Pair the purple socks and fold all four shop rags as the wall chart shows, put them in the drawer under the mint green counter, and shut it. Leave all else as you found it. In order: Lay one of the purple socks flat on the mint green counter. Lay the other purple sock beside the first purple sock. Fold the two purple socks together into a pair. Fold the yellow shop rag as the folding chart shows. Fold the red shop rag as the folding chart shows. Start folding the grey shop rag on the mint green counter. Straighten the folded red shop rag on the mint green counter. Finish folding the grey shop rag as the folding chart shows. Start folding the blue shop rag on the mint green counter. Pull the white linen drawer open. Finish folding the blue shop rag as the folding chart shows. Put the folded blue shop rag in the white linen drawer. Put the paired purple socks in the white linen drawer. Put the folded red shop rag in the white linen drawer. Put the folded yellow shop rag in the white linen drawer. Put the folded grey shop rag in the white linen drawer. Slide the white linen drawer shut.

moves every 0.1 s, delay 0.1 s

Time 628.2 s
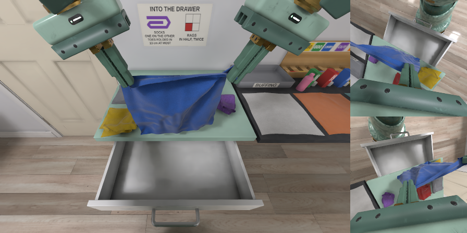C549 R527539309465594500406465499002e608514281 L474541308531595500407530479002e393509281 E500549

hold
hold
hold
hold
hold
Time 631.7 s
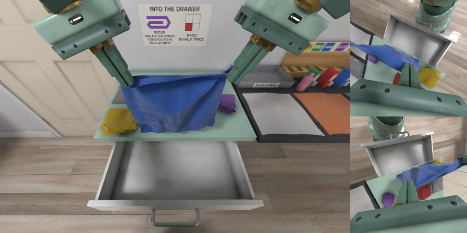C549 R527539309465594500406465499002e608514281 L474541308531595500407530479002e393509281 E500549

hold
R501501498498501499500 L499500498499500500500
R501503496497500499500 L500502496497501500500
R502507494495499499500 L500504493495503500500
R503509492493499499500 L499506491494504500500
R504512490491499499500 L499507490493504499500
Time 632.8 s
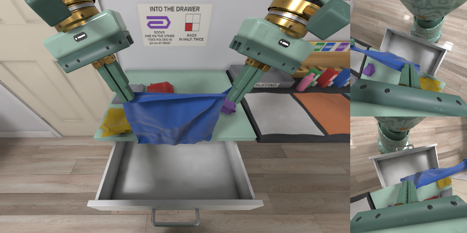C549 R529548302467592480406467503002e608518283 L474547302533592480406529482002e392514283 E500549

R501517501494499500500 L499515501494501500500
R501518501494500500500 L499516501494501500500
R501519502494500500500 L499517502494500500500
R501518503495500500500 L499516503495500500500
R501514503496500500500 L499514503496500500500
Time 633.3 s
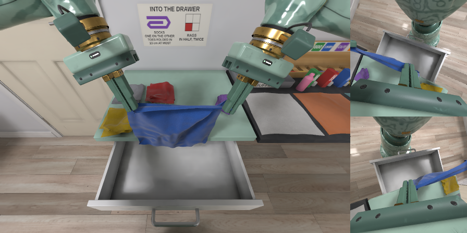C549 R529557303467589469406466505002e608524285 L474555303534589470406529481002e393519286 E500549

R502510504498500500500 L499510503
R502507507499500500500 L499506507
R501504512 L499503511
R501502518 L499502517
R501502523 L499502522
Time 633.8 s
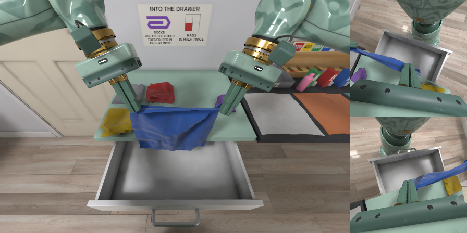C549 R529561307466588466406466505002e607526286 L474559306534588467406529480002e394522287 E500549

R501501527 L499501527
R502501529 L499501529
R502502529 L499501529
R501502528 L499501527
R501503526501501499500 L499502526
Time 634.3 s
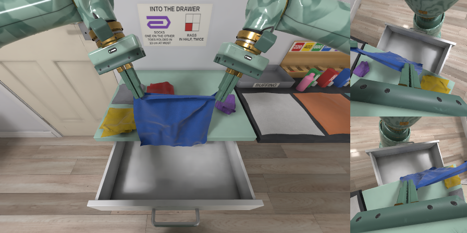C549 R529561321466587466406465505002e600525291 L474560320534588467406529480002e400521291 E500549

R501503525502501499500 L499503525
R502504524503501499500 L499504524503499500500
R502504524504501499500 L499505524504499501500
R501505524505501499500 L499506523505499501500
R502506524505501499500 L499506523505499501500
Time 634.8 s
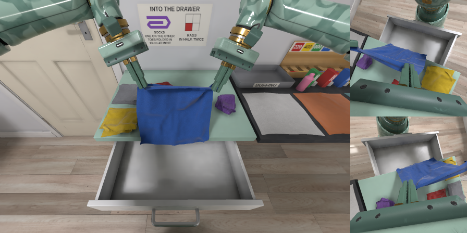C549 R528563333466589469406465505002e593524295 L474562333534589470406529481002e407521294 E500549

R502507523505501499500 L499507522505499501500
R502507522505501499500 L499507522505498501500
R501507521506501499500 L499507521506498501500
R502507520506502499500 L498507520506499501500
R501507519506502499500 L499508519505499501500
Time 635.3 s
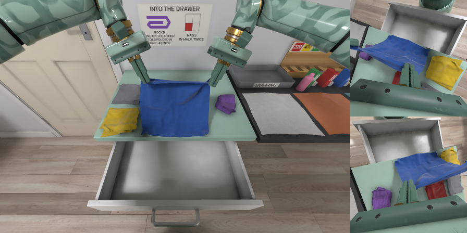C549 R528566344466591477406465503002e587525297 L474565344534591478407531482002e413522297 E500549

R502508520505502499500 L499509519505498501500
R502509519505501499500 L499509519506498501500
R502509518506501499500 L499509518506499500500
R502508516506501500500 L499509516505499500500
R502508514505502500500 L498508515505498501500
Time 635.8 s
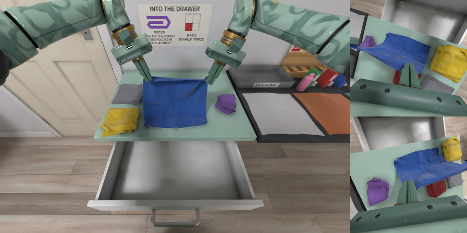C549 R528570354465593486406465501002e583527299 L474570353535593486407532484002e417524299 E500549

R502507513505502499500 L498507513505498501500
R502506513505501499500 L499507512505498501500
R502506512505501499500 L499507511505499501500
R502507512505501499500 L499507511505499501500
R502506510505502500500 L498506511505498500500
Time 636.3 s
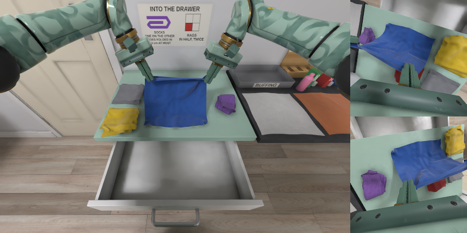C549 R528574360465594494406465500002e581529300 L474574359534594494407533485002e419526299 E500549

R501505509504502500500 L498505509505498500500
R502503507503501500500 L498504507
R502502504502500499500 L498503504502499501500
R502502502
R502501501501501499500
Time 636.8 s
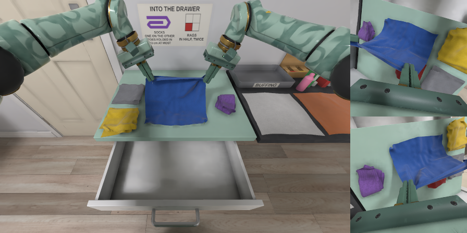C549 R528576363465594499406465499002e580530300 L474576363534594500407534485002e419528300 E500549

L498500500
hold
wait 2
R502498498 L499498498
R501495496499500499500 L500495496499500501500
R501491493498500500500 L500491492498500501500
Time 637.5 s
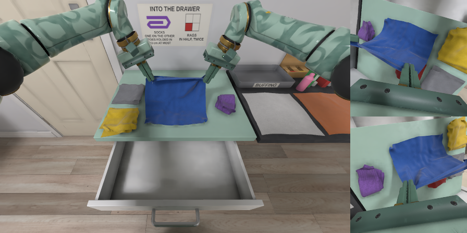C549 R528576363465594500406465499002e581530300 L474576363534594500407534485002e419528300 E500549

R501488490498500500500 L500488489498500501500
R501486488497500500500 L501486487497500500500
R500485486497500499500 L501485486497500500500
R500486484496500499500 L500485483497501501500
R501485482496500500500 L499485481496501501500
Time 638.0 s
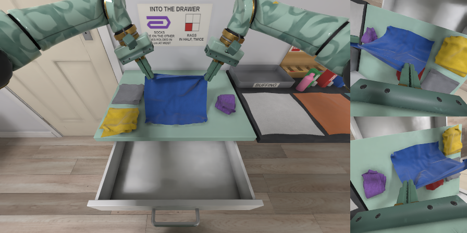C549 R528570358465594496406465500002e583527299 L475570358534594496407533485002e417524299 E500549

R501484478496499500500 L499483477496501500500
R501483475496499500500 L500483474495501500500
R501483472495499500500 L499483472495500500500
R501485471495499500500 L500484470495501500500
R501488471495500500500 L499487470495501501500
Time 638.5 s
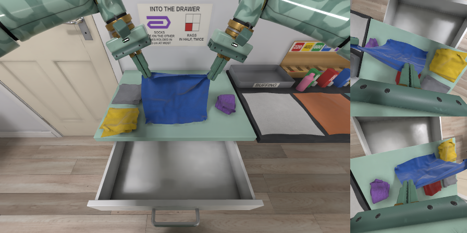C549 R528562347465593489406465501002e589523296 L475562346534593489407532483002e411520296 E500549

R501491471495500500500 L499491470495501501500
R501494470495499500500 L500494469495501500500
R500497469495499500500 L499496468495501500500
R500498467495499500500e513497492 L499498466495501500500
R500499465495499500500e514498491 L499498464495501501500
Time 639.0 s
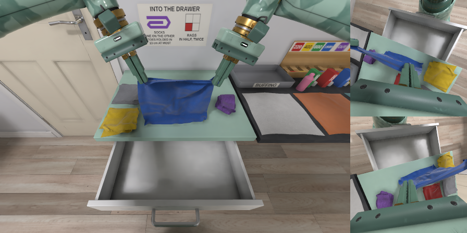C549 R528558331465592481406465503002e597522292 L475557331534592481407531483002e404518292 E500549

R501498466495499500500e513501492 L499498466495500501500
R501499470495500500500 L500499470496500500500
R501499478496500500500 L500500477496501500500
R500500485 L500500484
R500501495 L500501495
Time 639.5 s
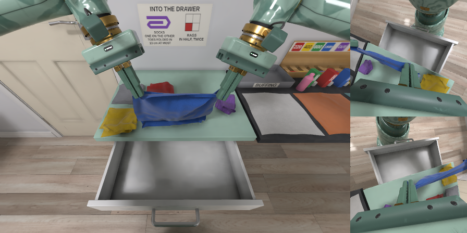C549 R528557316466590474406466504002e603522288 L475557315534591475406530481002e397520289 E500549

R501503504 L500503503
R501505512 L500505512
R500507517501500500500 L500507517501499500500
R500509520 L500508520502499500500
R500510521502501499500 L499509522
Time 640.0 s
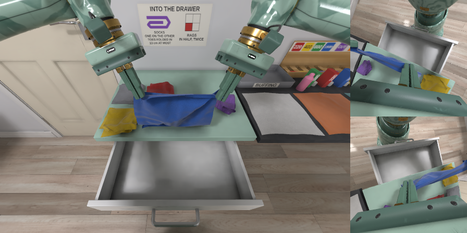C549 R528559319466590473406465504002e602523289 L475559318534590474406530481002e399521290 E500549

R501510522502501499500 L500509523502500501500
R501509522503501499500 L500509522503500501500
R501509521503500500500 L500509521503499500500
R500509521504500500500 L499509521504499500500
R500509522505501500500 L499509521505499500500
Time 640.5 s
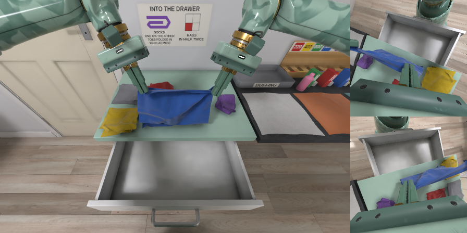C549 R528564330466591476406466503002e597524292 L475563329534591477406530482002e403522293 E500549

R501509521505502499500 L500509521505499500500
R501509520506502499500 L500509521506499500500
R501508520506501500500 L500509521506499501500
R500508519506501500500 L500509519506498501500
R500508517506501500500 L499509517506498500500
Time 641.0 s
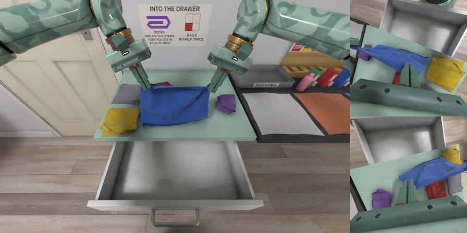C549 R528569341465593485406465502002e594526295 L475568340534593485407531483002e407524295 E500549

R500508515505501499500 L499508515506499500500
R501507514505501499500 L499507514505499500500
R501507513505501500500 L500508513505499500500
R501507512505501500500 L500508512505499500500
R500506511505501500500 L500507511505499501500
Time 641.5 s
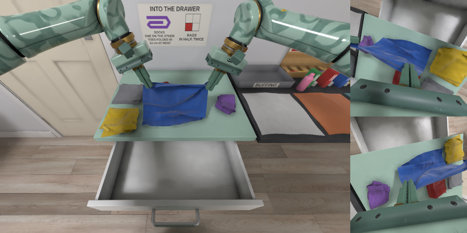C549 R528573348465594493406465501002e591528296 L475573348534594494407533484002e409526296 E500549

R500505509505501500500 L499505509504499501500
R501503506 L499504507503499500500
R501502504502501500500 L499503504502499500500
hold
L500500500501500500500
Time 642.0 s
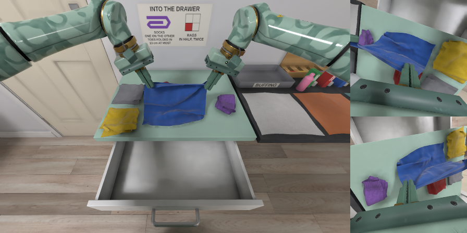C549 R528576353465594499406465499002e591530296 L475576352534594500407533485002e409528297 E500549

hold
hold
hold
R501496498 L499495498499500500500
R501491496499500499500 L499490496
R501484494497500499500 L500483493498500500500
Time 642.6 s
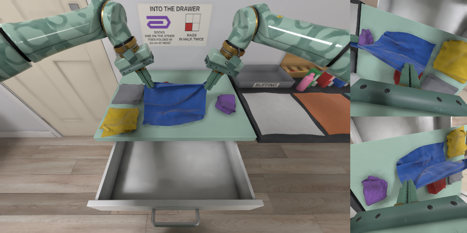C549 R528576353465594500406465500002e591530296 L475576352534594500407534485002e409528297 E500549

R501478491496499500500 L501479490496501501500
R501475489496499500500 L501474488495501501500
R501473488496499500500 L501472487496501500500
R501473487495500499500 L500472486496501500500
R500474486496500499500 L500474486496501500500
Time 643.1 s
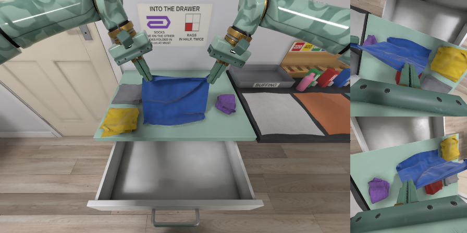C549 R528565348465593494406465500002e591524296 L475565348534594494407533484002e410522296 E500549

R501477486497499500500 L500477486496501500500
R501479487497499500500 L500478486497501500500
R500478486497500500500 L500478485497501500500
R500478485497500500500 L499478484
R501479483497500500500 L499479483498501500500
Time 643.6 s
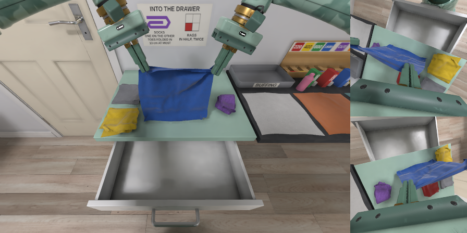C549 R528553342465593488406465502002e591518294 L475553341534593488407532483002e410515294 E500549

R500482482 L500481482498501501500
R500486481498500499500 L500486480497501501500
R501491479497499500500 L500490479497500500500
R500495474497499500500 L499495474497500500500
R500498470497500500500 L499499469
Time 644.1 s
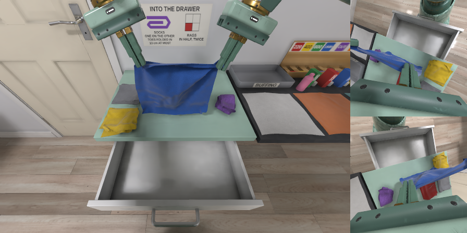C549 R528545332465592484406465502002e595514291 L476544332534593484407531482002e407511291 E500549

R500499464498500500500 L499500463498501500500
R500500459497499500500 L499500459497501500500
R500501459497499500500 L499501459497501500500
R500501462497500500500 L499502462497501500500
R500501468497500500500 L500502468497501501500e488502493
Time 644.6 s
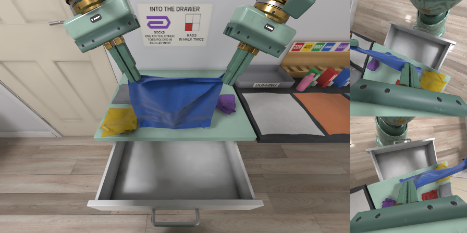C549 R529545314466592480406466503002e604516286 L476544313534592481407531482002e398513287 E500549

R501502475497499500500 L500502475496501501500e493499495
R501506484496499500500 L500506484496501500500e495504498
R500511490496499500500 L500510491496501500500
R500517494495499500500 L499516494496501500500
R500522494495499500500 L500521495495501500500
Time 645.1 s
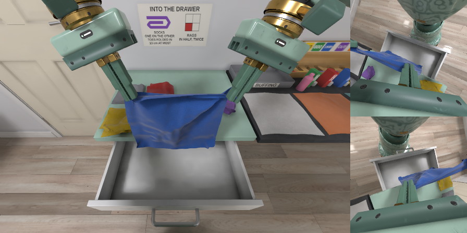C549 R529548303466590474406466504002e608519284 L476547302534591475406530481002e394515285 E500549

R500524495496500500500 L500524496495501500500
R500524496496500500500 L500523497496500500500
R501520497 L499519497497500500500
R501515498498499500500 L499514499
R501509502 L500509502
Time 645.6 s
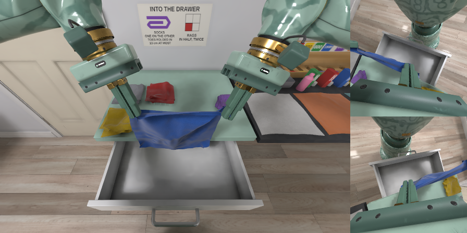C549 R529560301466588467406466506002e609526284 L476558300534588468406529480002e393522287 E500549

R500505506500500499500 L500505506
R500502512 L500502512
R500501516 L500501516
R501501520 L500500520
R501502522 L500500522
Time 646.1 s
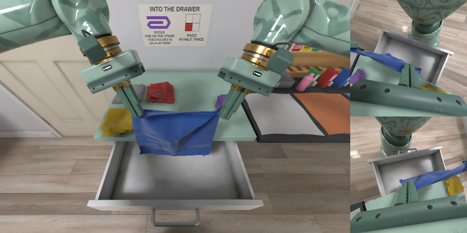C549 R529563306466588466406466505002e607527286 L476561305534588467406528480002e395524288 E500549

R500502522 L500501522
R500502521 L499502522
R500502520 L499502520
R501502520502501499500 L500502520501500500500
R501503520503501499500 L500503520503500500500
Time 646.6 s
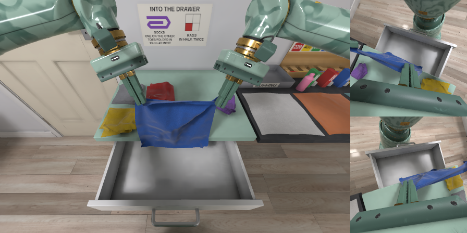C549 R529564317466588466406466505002e602526290 L475563316534588467406528480002e400523291 E500549

R500503520504501500500 L500503520504499500500
R500504520504501500500 L500504520505499500500
R501504520505501500500 L500505521505499500500
R501504520505501499500 L499505521505499500500
R500504520505501499500 L499505520505499501500
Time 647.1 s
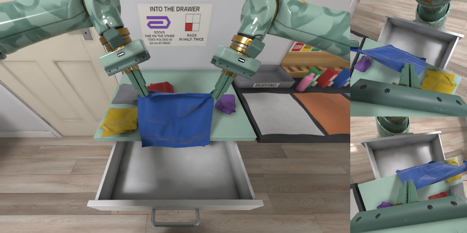C549 R529566328466590472406466505002e597526293 L476565327534590472406530481002e404523293 E500549

R500505521506501500500 L500506521506499501500
R500507522506501500500 L500507522506499500500
R501508522507502500500 L500508522507499500500
R500509521507501499500 L499509522507498500500
R500508520507501499500 L500509520507498500500
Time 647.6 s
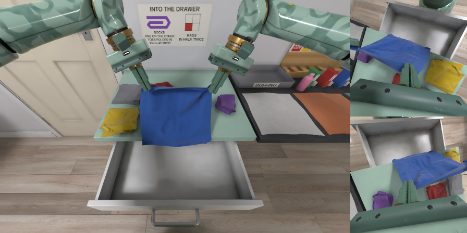C549 R528569339465592481406465503002e593527295 L475568338534592482407531482002e408524295 E500549

R501508519507502500500 L500509518507499500500
R501507517507502500500 L500509517507499500500
R500507515507501500500 L500508516507499500500
R500507514506501500500 L499508515507499500500
R500506513506501500500 L499507513506499500500
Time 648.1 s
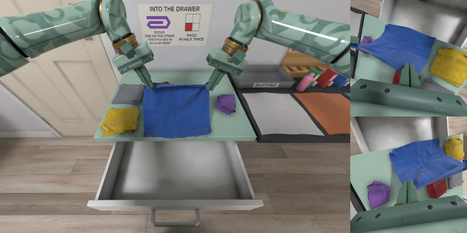C549 R528573349465594493406465500002e591529296 L475573348534594493407533484002e410527297 E500549

R500504509505501500500 L500505510505499501500
R500503506503501500500 L500503506504499501500
R501501503502501500500 L499502502502499500500
hold
hold
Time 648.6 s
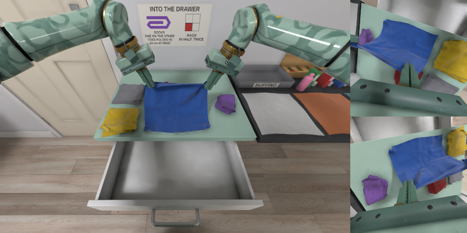C549 R528576354465594500406465499002e590531297 L475576353534594500407533485002e410528297 E500549

hold
hold
R500501499501500499500 L500501499501500500500
R500504499502501500500 L500503499503500500500
R500507499504501500500 L499507499504499500500
R500509499505501500500 L498510498505499500500
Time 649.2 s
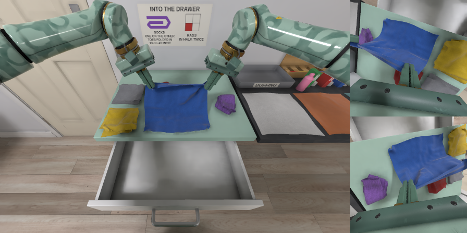C549 R528577354465594502406465499002e591531296 L475577353534594502407534486002e409529297 E500549

R500509499506501500500 L499511497506499501500
R500510499506501500500 L499511497506499501500
R500509497505501500500 L500510496505499500500
R500509496504501500500e508502496 L499510495504499500500
R500508494504501500500 L499509493504499500500
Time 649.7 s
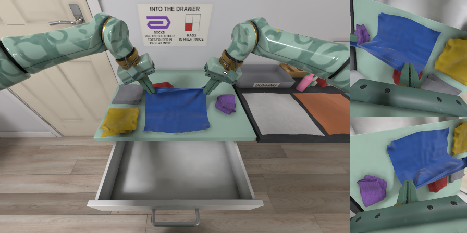C549 R528582353465593511406465497002e596535294 L475583352533594511407535487002e404532295 E500549

R501508491504501500500 L499509491504499500500
R501509489503501500500 L499510490503499500500
R500509489 L500510490502500500500
R500510489501500500500 L500511490
R500510489 L499511489
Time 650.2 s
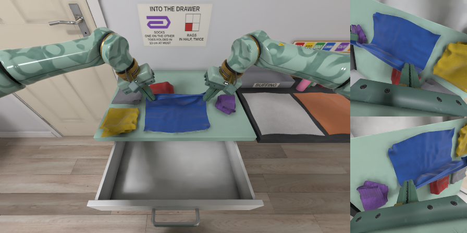C549 R528587349465592516406465497002e600537292 L475588348534593517407536488002e400535293 E500549

R501510488 L499511488
R501510488 L499512488e495502497
R501511488 L500512488
R500511488 L500511489
R501511489 L499512489
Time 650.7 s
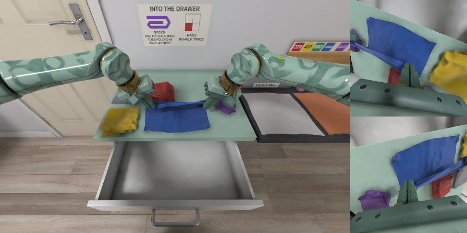C549 R528593344465592517406465496002e604540290 L475594342534592518407536489002e397537291 E500549

R501510490499500500500 L499512490499500500500
R500510490498500500500 L499511491498500500500
R500510491497500499500 L500510492
R501508493 L500508493498500501500
R501505495 L500505495
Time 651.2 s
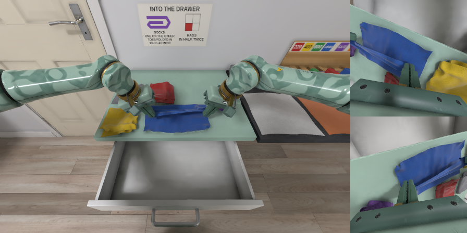C549 R528598339465593515406465497002e605543288 L475601337534593516407536488002e395541290 E500549

R501502497499500500500 L500502497499500500500
hold
R500499500 L499500500
hold
hold
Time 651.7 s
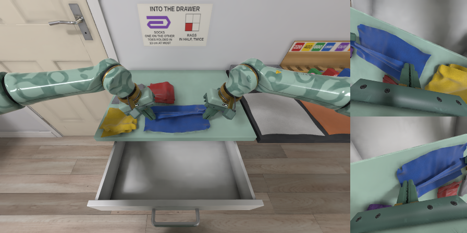C549 R528600338465593513406465497002e605543288 L475602336534593514407536488002e396541290 E500549

R500500498 L500500498
R500501496 L500501497499500500500
R499503493499500500500 L501503496
R499504492498500500500 L501504495498501500500
R499504491498500500500 L501505494
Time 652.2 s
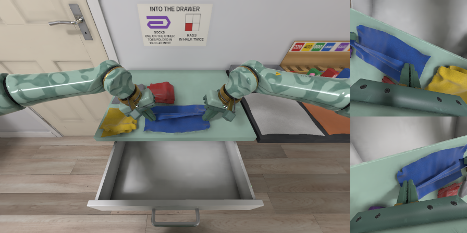C549 R528601336465593512406465497002e605544288 L475603335534593513407535487002e396542290 E500549

R499504492498500500500 L501504494498501500500
R500503493498500500500 L501504494498500500500
R500503494498499500500 L500503495498500500500
R500502494498499499500 L500503495
R500502494498500499500 L500502495499501500500
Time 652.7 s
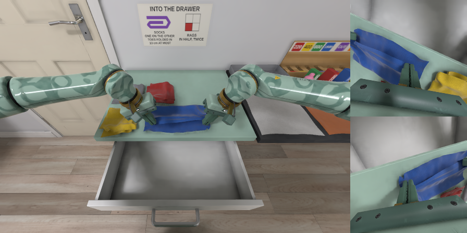C549 R528603333465593509406465498002e606545288 L476606333534594509407535487002e396543290 E500549

R500501496 L500502495498501500500
R500501497499500500500
L500500498
hold
hold
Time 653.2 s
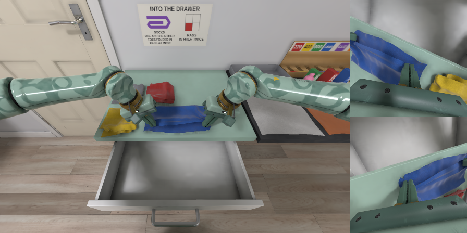C549 R527604331466594507406466498002e606545288 L476607331534594507407535487002e396544290 E500549

hold
R500499499500500500510 L500499500500500500510
R500499499500500500506 L500499500500500500506
R501499500 L500499499500500500505
R501499500500500500504 L499499499
R501498500500500500510 L499499499500500500506
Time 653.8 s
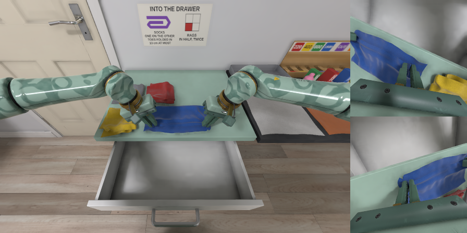C549 R528604331465594507406466498006e606545288 L476607331534594507407535486010e396544290 E500549

R501498499 L499498500
R502498499 L498497500
R504498499 L498495499501500501500
R507497499500500500503 L497492499500500501504
R510496499 L496490499500500501500
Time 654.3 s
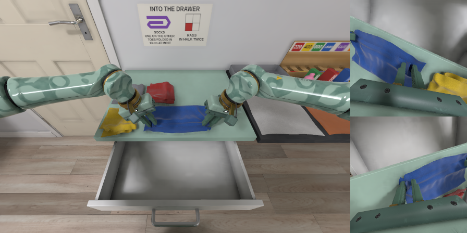C549 R529603331466594507406466498019e607545287 L475605331533594508407534487020e395543290 E500549

R512495499 L494488499500500502500
R512494498 L494487499
R513491498500498499505 L493485500499498503504
R513486498501496496500 L492484500498496505500
R513480498501492492503 L491481501496492506503
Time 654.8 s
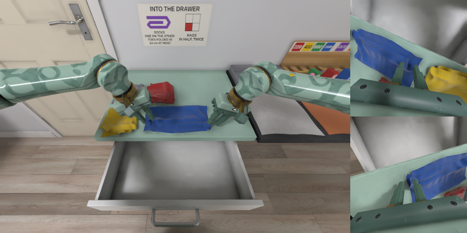C549 R535600330466594506406466497024e611543284 L472599331530595507406530484024e394539289 E500549

R513475497501489489500 L490480502495489507500
R512475497501489489503 L491482502495489507503
R509479498501490491500 L493486501496491506500
R505487498500493494500 L496491500498494504500
R502493499 L498496500499497502500
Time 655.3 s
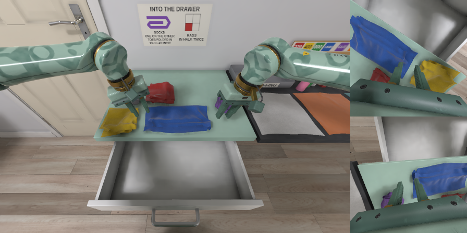C549 R541589329481598504404482479030e610533285 L467590332518598504407518467030e396531291 E500549

hold
hold
L500499499
L500499499500499500500
R500500499500499500500
R500500499501498500500 L500500500500498500500
